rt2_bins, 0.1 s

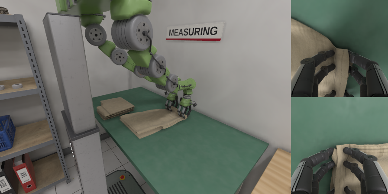R 604 -88 18, -4 0 -100, -100 1 4, 20, tips 18 -20 147, 18 16 146, -18 17 146, -18 -19 147. L 603 45 17, -4 0 -100, 100 0 -4, 23, tips 18 19 147, 18 -19 147, -18 -17 146, -18 17 146. Base. Camera -202 -659 566, 55 74 -39, 80 -60 1

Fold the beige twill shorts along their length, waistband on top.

0 128 128 128 128 128 128 253 128 128 128 128 128 128 128 127 128 128 128 128 128 128 128 128 128 128 203 128 128 128 128 128 128 128 127 128 128 128 128 128 128 128
